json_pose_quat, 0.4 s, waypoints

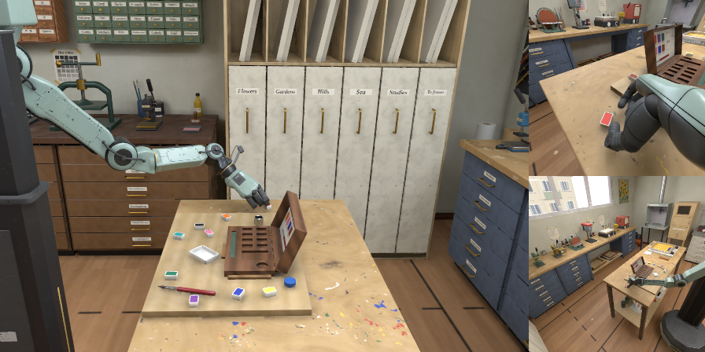R 345 -717 30, 28 -48 -83, -87 -49 0, 21, tips 22 29 128, 23 84 130, 8 52 90, -13 48 79. Base. Camera -1185 -665 713, 94 -4 -35, -3 -100 1
{"arm": {"position": [0.345, -0.717, 0.030], "rotation": [0.146, 0.826, -0.483, 0.252], "gripper": 0.021, "thumb": [0.022, 0.029, 0.128], "index": [0.023, 0.084, 0.130], "middle": [0.008, 0.052, 0.090], "ring": [-0.013, 0.048, 0.079]}, "base": [0.000, 0.000, 0.000]}

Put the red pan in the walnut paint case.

{"arm": {"position": [0.357, -0.737, 0.015], "rotation": [0.151, 0.824, -0.485, 0.252], "gripper": 0.020, "index": [0.022, 0.084, 0.130], "ring": [-0.014, 0.048, 0.080]}}
